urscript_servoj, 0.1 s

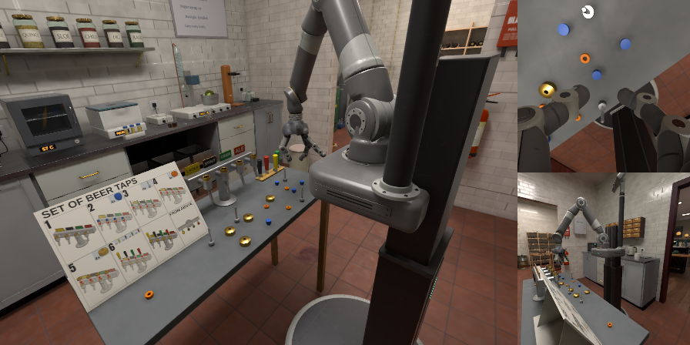R joints 23 27 -3 121 -7 38 92, 466 -192 971, 0 0 -100, -64 -77 0, 33, tips 0 -29 176, 30 122 159, 0 27 178, -30 122 159. Torso joints 846. Base. Camera -190 668 1392, 66 -62 -42, -70 -71 -6
servoj([0.3958, 0.4649, -0.0544, 2.1184, -0.1201, 0.6559, 1.6137])
rq_move(200)
set_thumb([0.000, -0.029, 0.176])
set_index([0.030, 0.122, 0.159])
set_middle([0.000, 0.027, 0.178])
set_ring([-0.030, 0.122, 0.159])
set_torso([0.846])
set_base([0.000, 0.000, 0.0000])

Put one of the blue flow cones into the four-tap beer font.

servoj([0.4529, 0.5801, -0.0523, 2.0743, -0.0806, 0.5663, 1.5711])
rq_move(201)
set_index([0.030, 0.126, 0.155])
set_ring([-0.030, 0.126, 0.155])
set_base([0.000, 0.000, 0.0006])
